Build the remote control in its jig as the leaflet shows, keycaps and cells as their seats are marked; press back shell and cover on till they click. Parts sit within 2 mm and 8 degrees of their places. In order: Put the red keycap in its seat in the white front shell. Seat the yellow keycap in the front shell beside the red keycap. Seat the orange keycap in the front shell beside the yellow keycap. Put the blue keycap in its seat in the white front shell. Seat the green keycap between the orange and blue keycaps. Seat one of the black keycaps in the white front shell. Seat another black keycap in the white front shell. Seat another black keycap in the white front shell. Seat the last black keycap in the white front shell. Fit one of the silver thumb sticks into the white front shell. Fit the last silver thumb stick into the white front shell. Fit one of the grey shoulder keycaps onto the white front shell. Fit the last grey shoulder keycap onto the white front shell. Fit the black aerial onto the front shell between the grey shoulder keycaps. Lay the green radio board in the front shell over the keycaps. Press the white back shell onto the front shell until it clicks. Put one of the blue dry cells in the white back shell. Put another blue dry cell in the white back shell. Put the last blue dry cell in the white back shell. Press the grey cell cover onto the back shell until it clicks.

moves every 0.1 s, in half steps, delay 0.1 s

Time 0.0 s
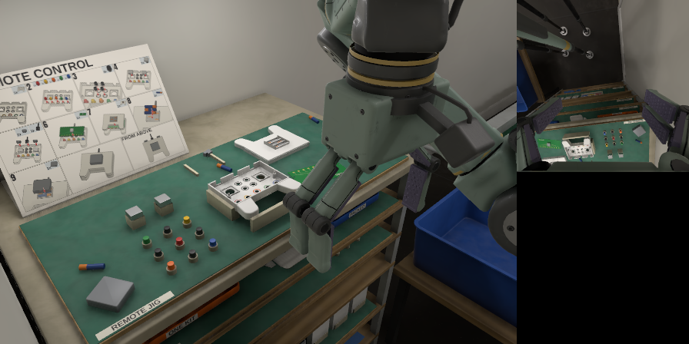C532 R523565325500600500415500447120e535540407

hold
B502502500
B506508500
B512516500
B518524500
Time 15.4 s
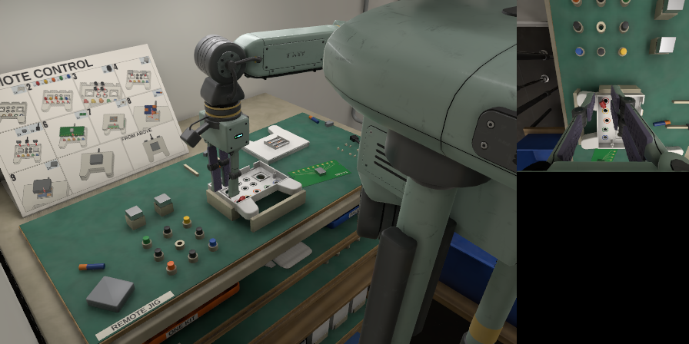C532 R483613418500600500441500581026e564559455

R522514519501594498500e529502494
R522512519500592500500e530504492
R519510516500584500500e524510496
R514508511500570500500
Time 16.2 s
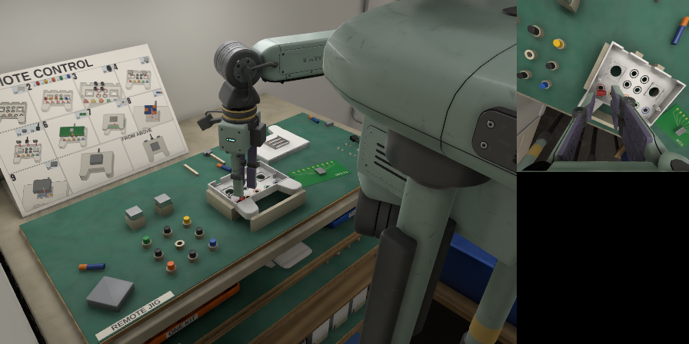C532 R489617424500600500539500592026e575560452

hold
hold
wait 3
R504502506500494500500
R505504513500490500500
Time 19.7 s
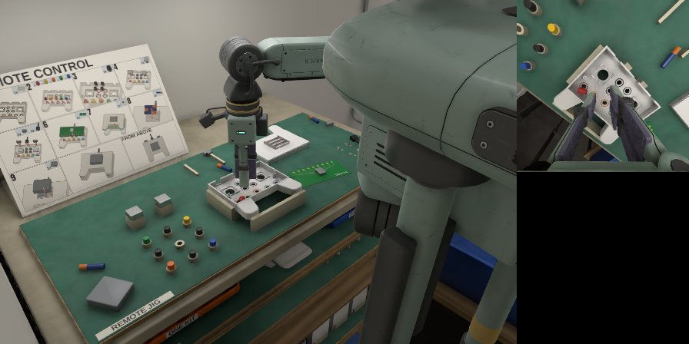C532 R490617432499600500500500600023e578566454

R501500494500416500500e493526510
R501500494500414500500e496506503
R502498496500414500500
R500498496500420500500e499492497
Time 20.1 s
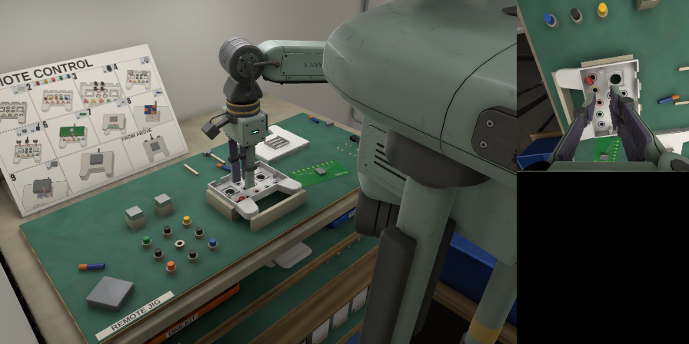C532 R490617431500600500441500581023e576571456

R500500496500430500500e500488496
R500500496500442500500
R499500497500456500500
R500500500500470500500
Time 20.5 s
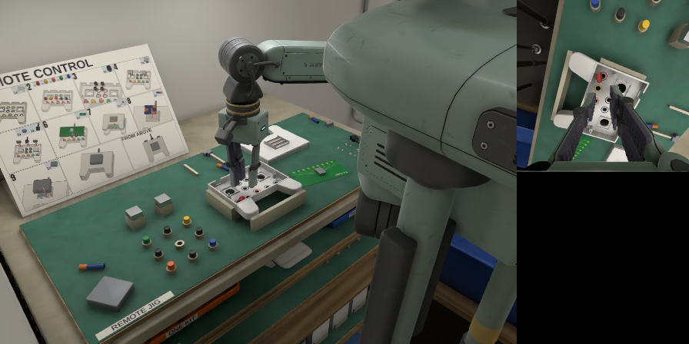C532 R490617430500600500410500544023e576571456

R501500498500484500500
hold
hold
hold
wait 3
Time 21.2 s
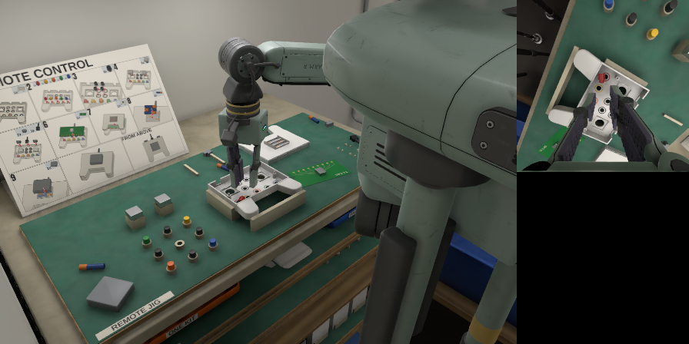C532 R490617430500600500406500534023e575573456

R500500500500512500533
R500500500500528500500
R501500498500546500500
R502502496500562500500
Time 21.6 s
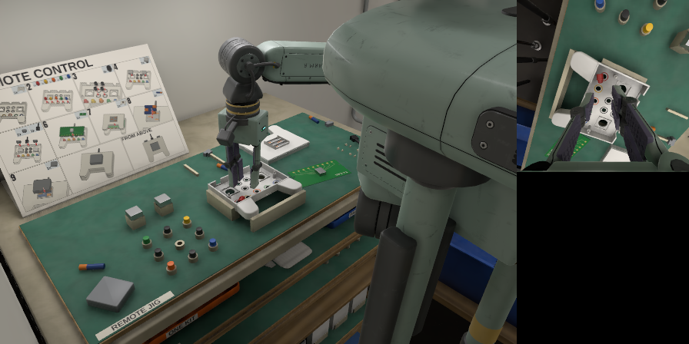C532 R490617430500600500411500546033e576572456

R502502496500574500500
R502502496500580500500
R502500496500582500500
R502500496500586500500
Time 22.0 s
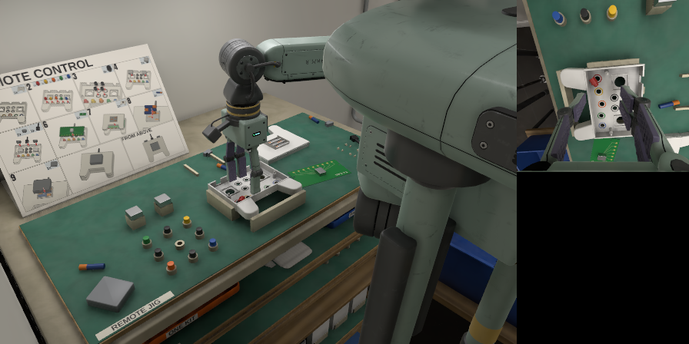C532 R491617429500600500449500586056e577565453

R502500496500584500500e502492496
R502502496500584500500e501504503
R501502498499582502500e500514504
R501500498500578500500
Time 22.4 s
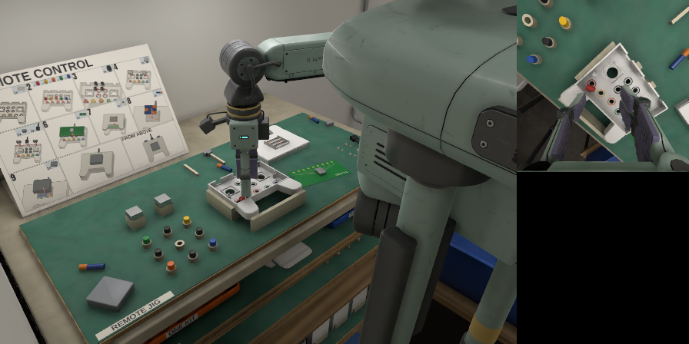C532 R491618429500600500509500600056e578561452

R500500496500568500500e502492496
R501502498500558500500e497510505
R501502498500542500500
R500500500500528500500e500502500
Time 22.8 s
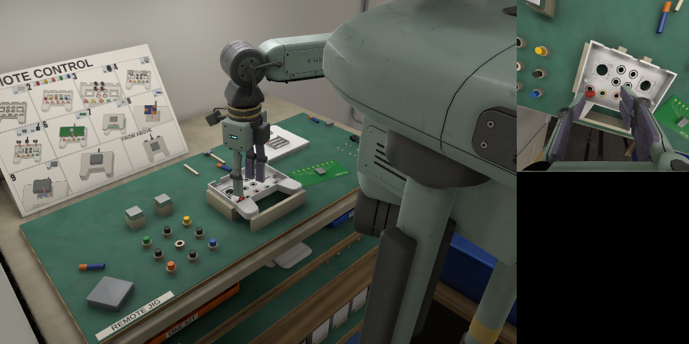C532 R491618428500600500553500585056e578561452

R500500500500514500500
hold
R500506500
R501510498
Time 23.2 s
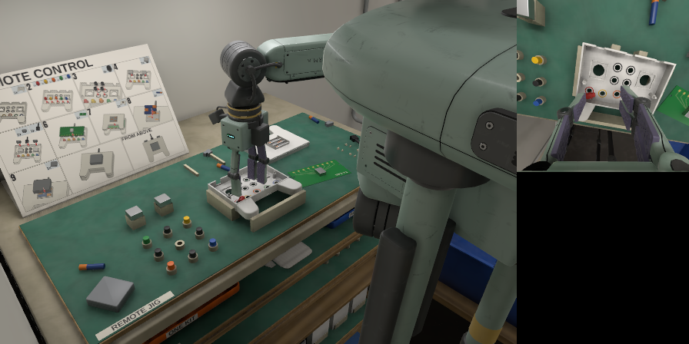C532 R491618428500600500561500579056e579561451

R500512500
R500510500
R500508500
R500506500
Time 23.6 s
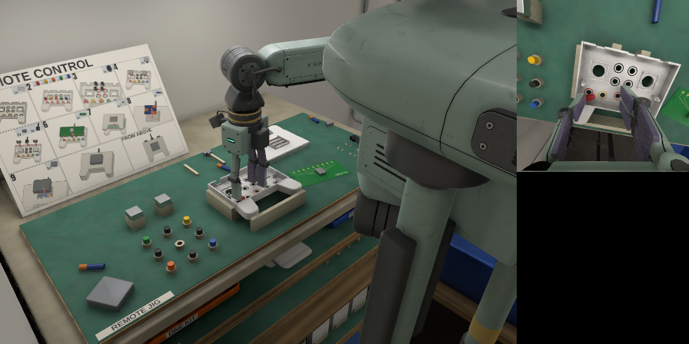C532 R491620428500600500561500579056e578562452

R500504500
R500504500
hold
R501502503
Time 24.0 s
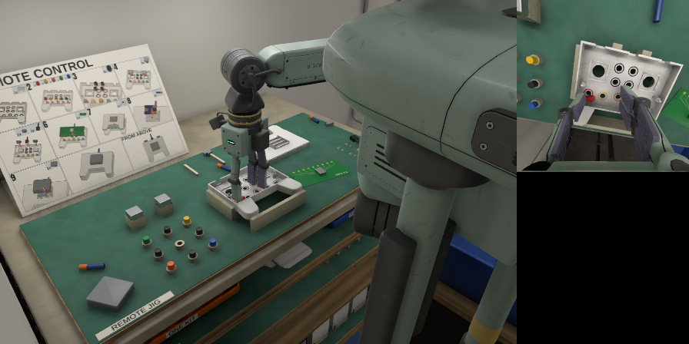C532 R491621428500600500561500580056e578562452

R501502507
R502502510
R503502512
R504502515
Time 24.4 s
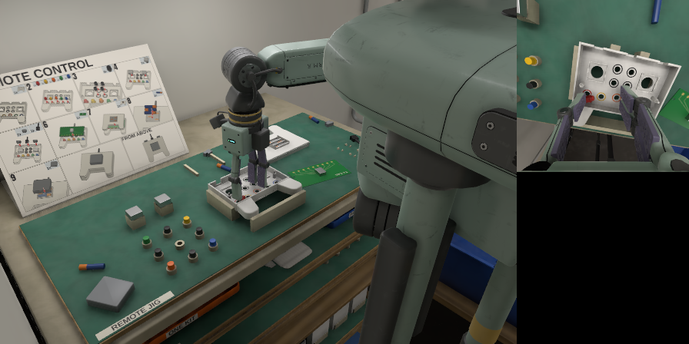C532 R491621429500600500561500580056e579563452

R503502517
R503502517
R501502516
R503502512
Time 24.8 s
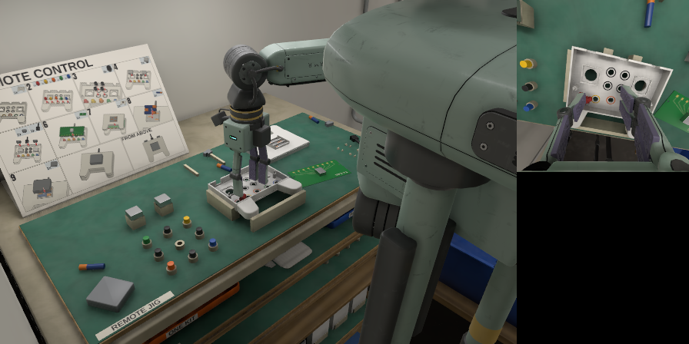C532 R492621432500600499561501580056e580564452

R502504510
hold
R500502504
hold
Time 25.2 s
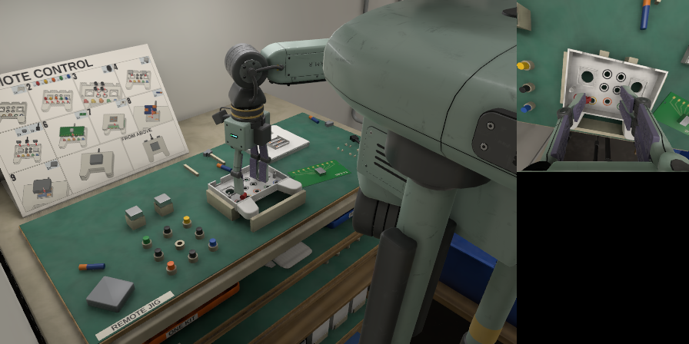C532 R492621434500600499561501580057e581564452

hold
hold
R501502503
R500502504
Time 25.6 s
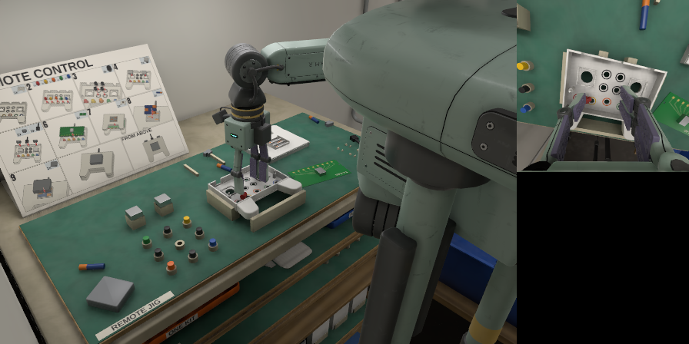C532 R492621434500600499561501580056e581564452

R500502509
R502502510
R502504510
R501504507
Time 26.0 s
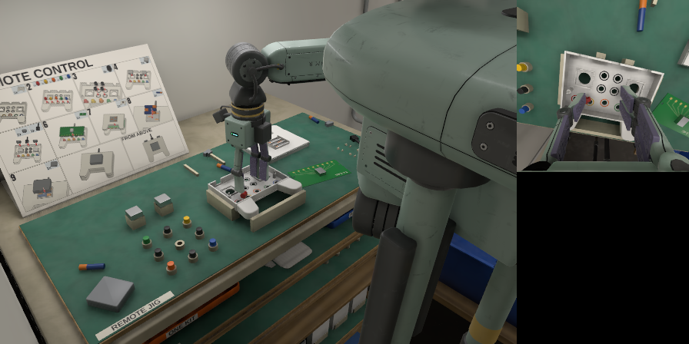C532 R493621435500600499561501580057e581564451

R500504504
R501502503
R502500501
R500496500
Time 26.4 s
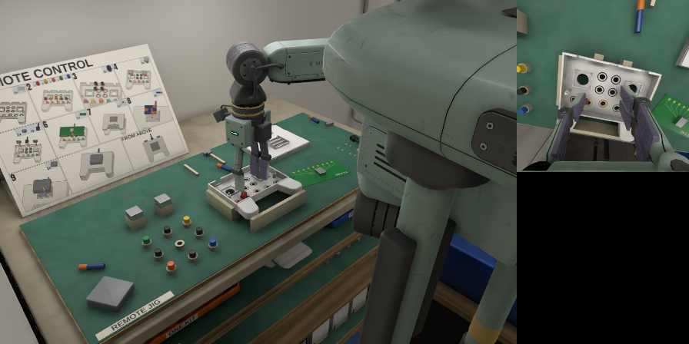C532 R493621436500600499561501579056e582565451

R500482500500494500500
R498472499500486500467
R499472497500462500500
R496478494500438500500
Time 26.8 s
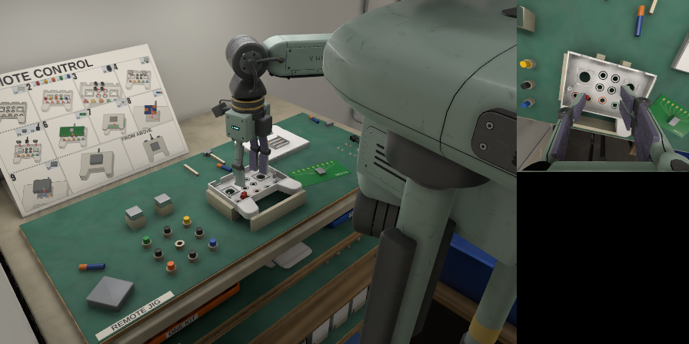C532 R493617436500600500554500584055e582564451

R497486492500422500500
R495492491500414500500
R497498492500412500500e489512508
R495500491500412500500e491504505
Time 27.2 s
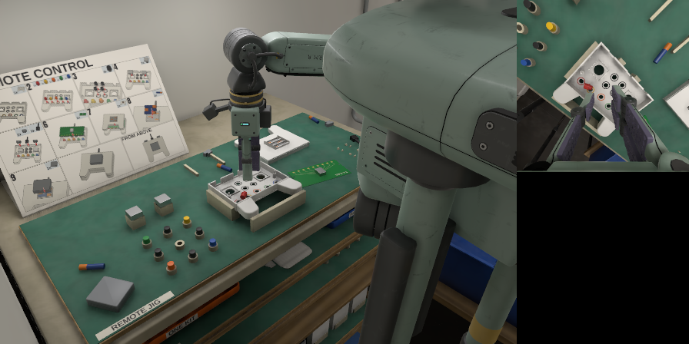C532 R492614434500600499499501600024e579569454

R497500492500412500500e492502503
R497502492500410500500e495500502
R497504492500412500500
R497508492500414500500e497498501
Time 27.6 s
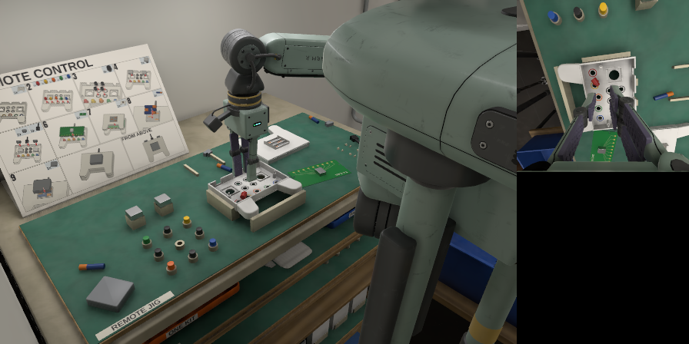C532 R491614433500600500439500579023e578569455

R496512494500426500500e498496499
R498512495500438500500
R498510495500456500500
R499508497500470500500
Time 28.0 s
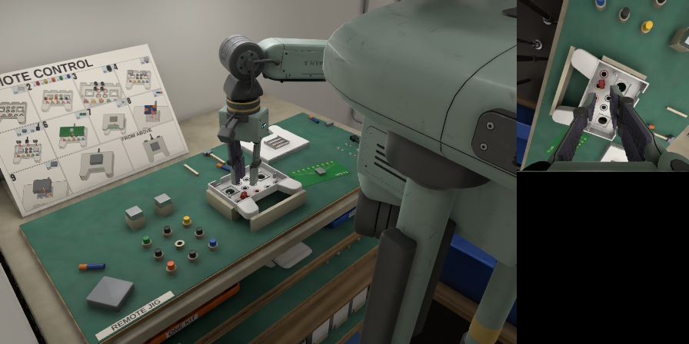C532 R491616431500600500408500538023e576571455

R500504500500486500500
R500500500
R500500500500500500500
hold
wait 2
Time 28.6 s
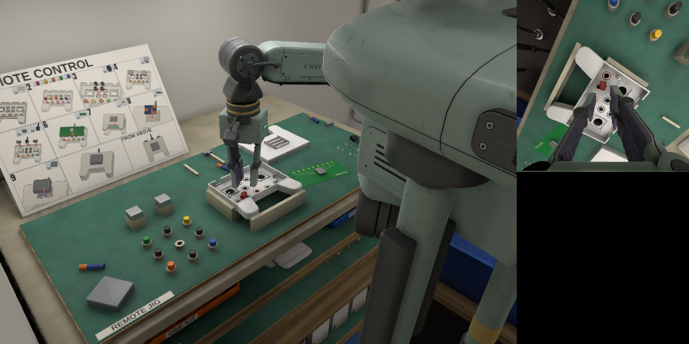C532 R491617431500600500404500529023e576573456

hold
R496502494500504500496
R496506489500506500500
R498508490
R500510496500502500500
R498512499
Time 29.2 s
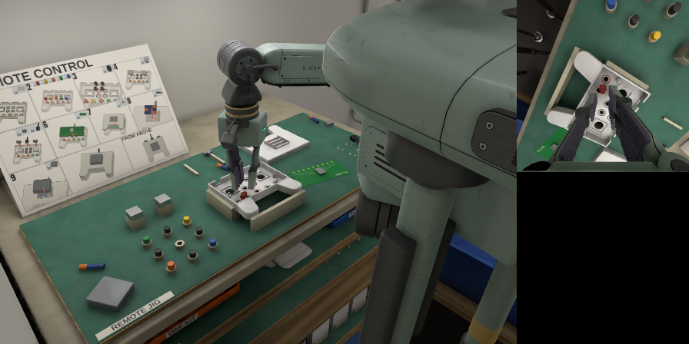C532 R490618429500600500405500532019e575573456

R500512500
R500512500
R500514500
R500512500
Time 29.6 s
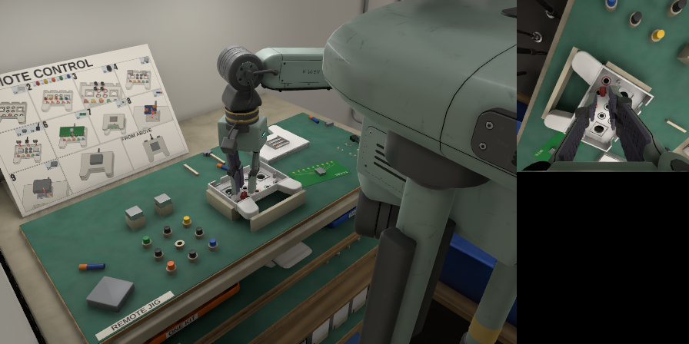C532 R490621429500600500405500532019e575574457

R500508500
R500504500
R500502500500500500493
hold
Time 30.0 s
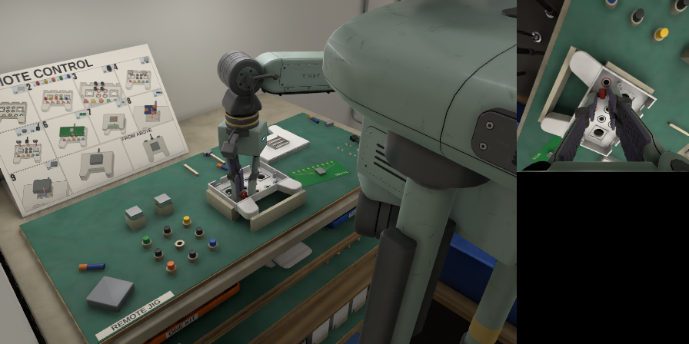C532 R490623429500600500405500532019e575575457

hold
hold
R500498500
R500484500
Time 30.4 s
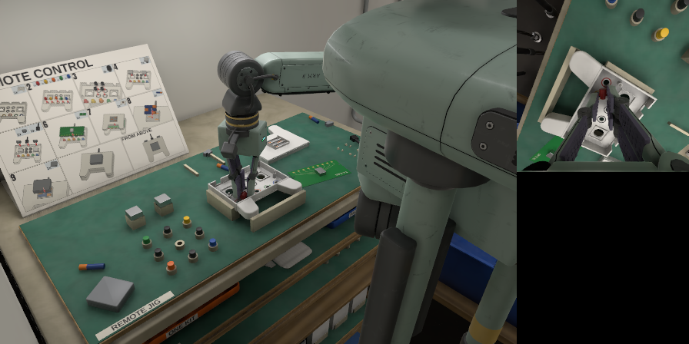C532 R490623429500600500405500532013e575575457

R502468501500506500500
R515458501503526499500
R529456499504550497500
R539470497504570495500
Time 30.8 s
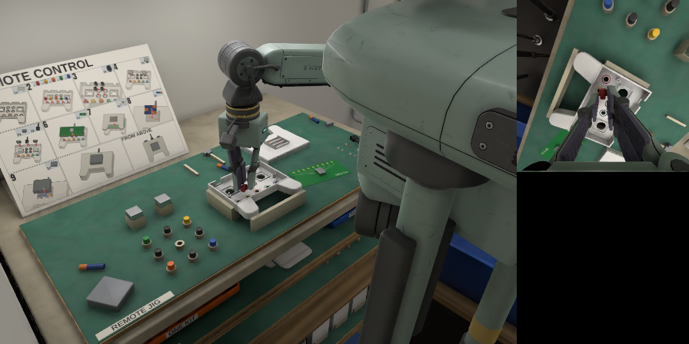C532 R491617429500600500408500540013e576571456

R543486498504580495500
R547496500504584495500
R549498499503584495500
R548498497501586494500e542468463
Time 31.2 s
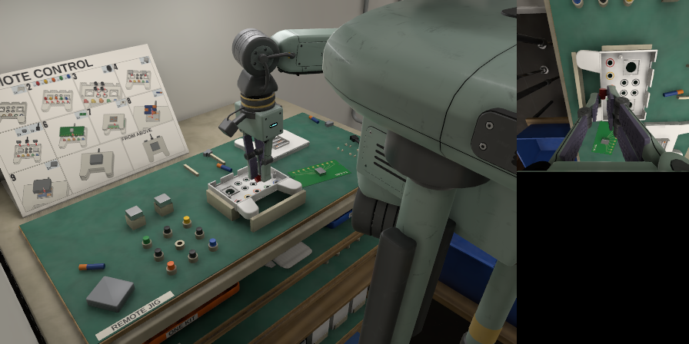C532 R500613429504600503444500583013e585561448

R548498497501588494500e540490473
R547500498501586494500e539490470
R547502498499586493500e541498471
R546508498499584493500e542506473
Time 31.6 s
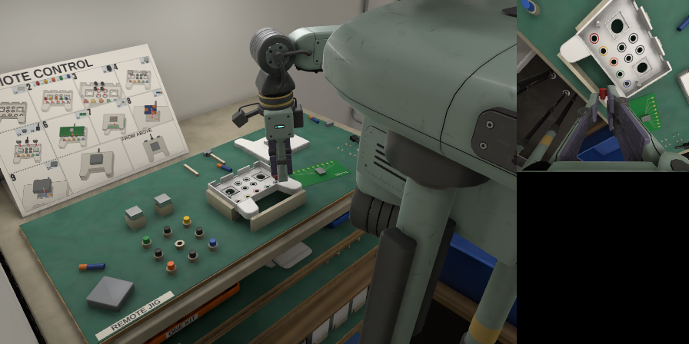C532 R511612429509600499504500600013e595556441

R546516498496584494500
R541524498496572494500e542512473
R534530499498560495500e536528486
R522528500499544497500e528524489
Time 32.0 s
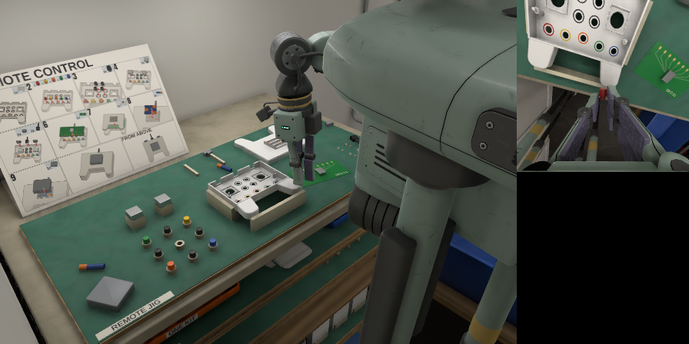C532 R520615428511599491559501581013e604558435

R514518498498526499500
R507508499498512499500
hold
hold
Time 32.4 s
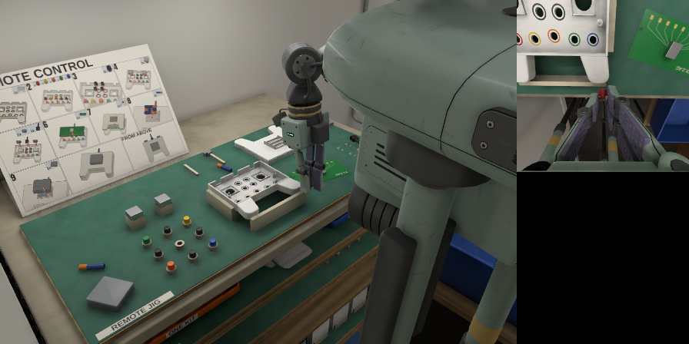C532 R524620428510599488576501565013e608561433

hold
hold
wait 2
R500504500
R500508500503500499500
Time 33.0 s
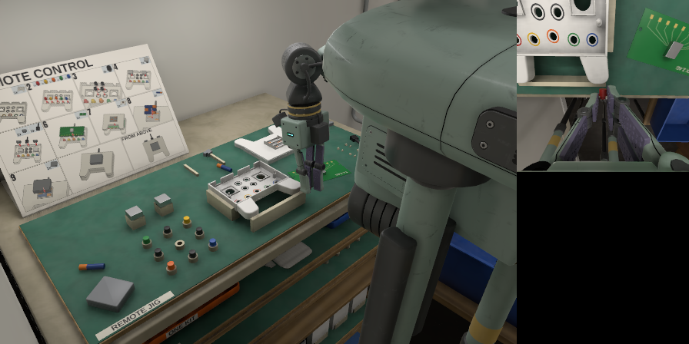C532 R524620428510599488576501565013e608561433

R500508500
R500506500500500500500
R500508500
R500508500
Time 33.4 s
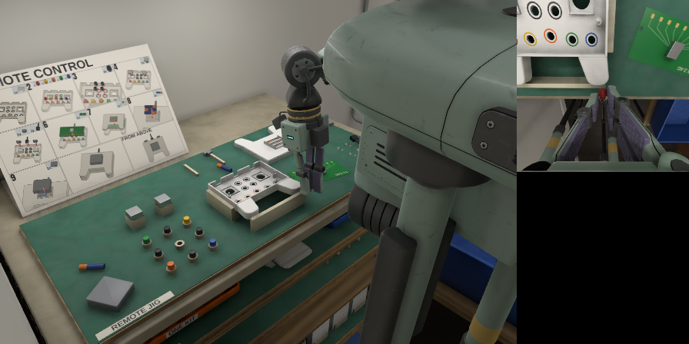C532 R524621428510599488576500565014e608561433

R500508500
R499508502
R499510502
R499510502
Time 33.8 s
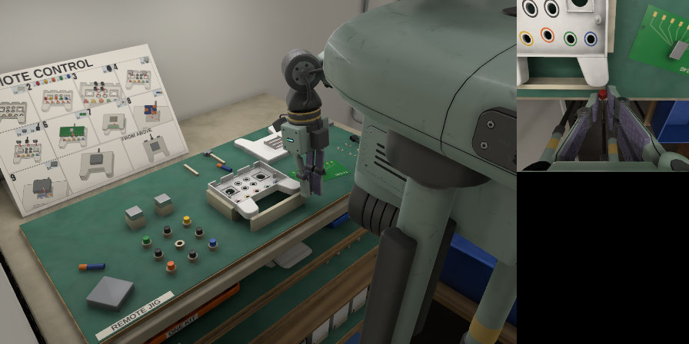C532 R524623428510599488576500565014e608562433

R500508500
R500506500
R498506499
R498508499
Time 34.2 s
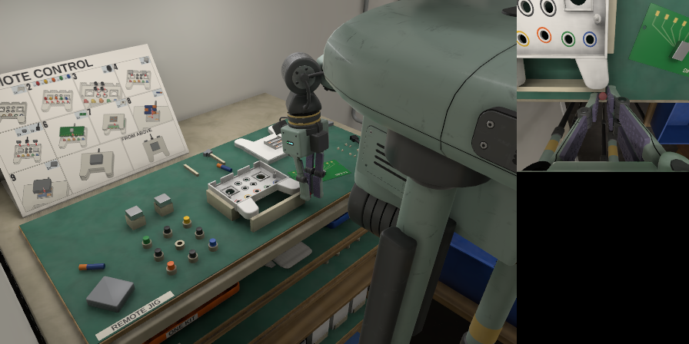C532 R524624428510599488576500565014e608562433

R500508500
hold
R504500495
R509494491
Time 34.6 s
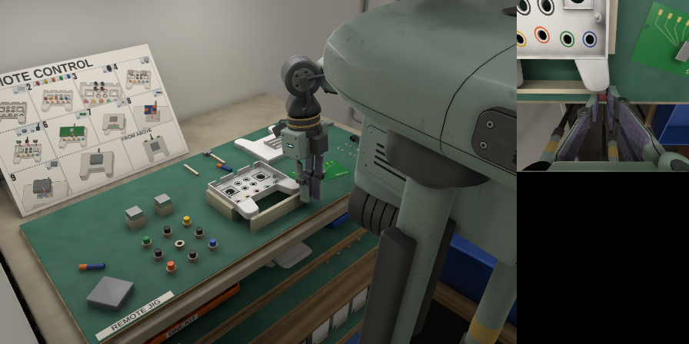C532 R524626428510599488576500565013e608563434

R506480492
R500464496
R487440494502500501500
R471424486504500502500
